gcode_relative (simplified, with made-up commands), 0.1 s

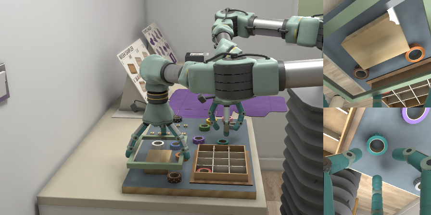R 389 -139 83, 0 0 -100, -11 -99 0, 52, tips 0 -34 146, 30 17 146, -29 17 146. L 599 16 80, 0 0 -100, -10 -99 0, 142, tips 0 94 139, 82 -47 139, -82 -47 138. Base. Camera 529 1103 578, 5 -95 -32, -100 -4 -4

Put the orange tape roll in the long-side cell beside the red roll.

T1 G91 G1 X10.2 Y7.1 Z2.0 A0.0 B0.0 C1.4 S52.1
T2 G91 G1 X-4.3 Y20.7 Z4.5
